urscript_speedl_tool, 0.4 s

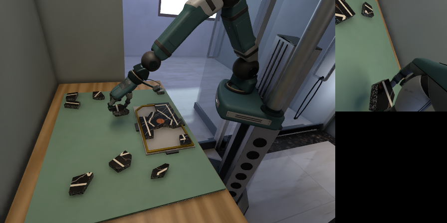R -165 420 622, -24 94 23, -76 -3 -65, 35, tips 15 11 124, 16 78 125, 6 45 63. Base. Camera 515, 6 56 83, 99 -11 0

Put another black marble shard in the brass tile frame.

speedl(in_tool([0.054, -0.215, 0.013, 0.00, 0.00, 0.10]), a=5)
rq_move(202)
set_thumb([0.000, 0.000, 0.000])
set_index([0.000, 0.000, 0.000])
set_middle([0.000, 0.000, 0.000])
set_base([0.000, 0.000, 0.000])
